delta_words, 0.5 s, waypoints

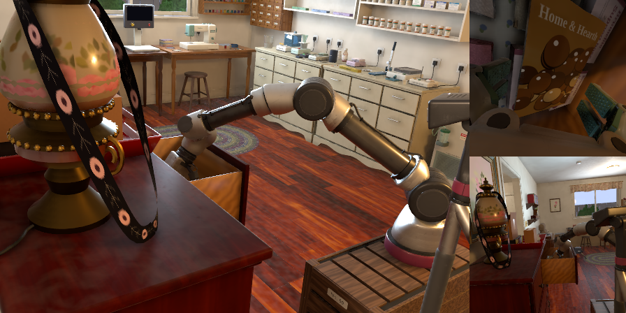R -203 662 1308, -52 82 -23, -69 -56 -46, 112. Camera 1579, 2 36 93, 100 -6 0

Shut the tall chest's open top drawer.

R right 6 up 18 away 3 close 40
